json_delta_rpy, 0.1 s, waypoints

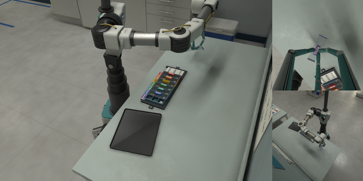R 511 138 927, 1 0 -100, 24 -97 0, 11, tips 0 -18 200, 9 6 198, -5 6 200. Base. Camera 502 -1172 1744, -22 70 -68, 97 24 -7

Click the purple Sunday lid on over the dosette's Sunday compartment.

{"arm": {"position": {"x": -44.3, "y": -100.3, "z": 11.2}, "rotation": {"roll": -0.3, "pitch": 0.4, "yaw": -6.5}, "grip": 0.00, "thumb": {"thumb_x": 0.0, "thumb_y": 4.9, "thumb_z": -1.7}, "index": {"index_x": -1.5, "index_y": -1.3, "index_z": -0.1}, "middle": {"middle_x": 2.0, "middle_y": -7.0, "middle_z": -2.0}}, "base": {"forward": 0.1, "left": 0.1, "turn_left": 0.0}}
